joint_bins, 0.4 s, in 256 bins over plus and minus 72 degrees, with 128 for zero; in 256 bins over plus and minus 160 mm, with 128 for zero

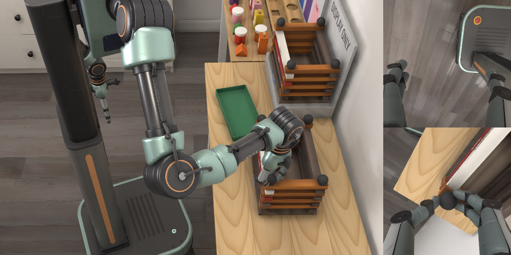R joints -17 48 111 46 -87 -6, 345 -415 982, 0 0 -100, 93 36 0, 19, tips 0 -19 145, 12 18 146, -12 18 146. L joints -41 8 68 13 -27 84, 0 300 677, 0 0 -100, 0 -100 0, 126, tips 0 75 145, 12 -74 147, -12 -74 147. Torso joints 916. Base. Camera -116 -985 2044, 23 59 -77, 93 -36 1

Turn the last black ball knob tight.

128 128 128 128 127 214 8 128 128 128 128 128 128 128 128 128 128 128 128 128 128 128 255 128 128 128 128 128 128 128 128 128 128 128 128 128
